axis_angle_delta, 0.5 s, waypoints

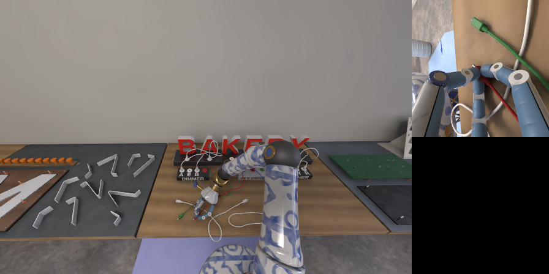R 358 183 16, -50 56 -66, 44 -49 -75, 6, tips 0 -9 143, 11 3 145, -12 4 145. Base. Camera 28 149 715, 82 -2 -58, -2 -100 0

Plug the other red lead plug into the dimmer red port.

position: 0.0 0.0 5.1; gripper: 0.0; thumb: 0.0 0.1 -0.1; index: -0.9 -0.2 -0.4; middle: 0.9 -0.1 -0.4
base: 0.0 0.0 0.0
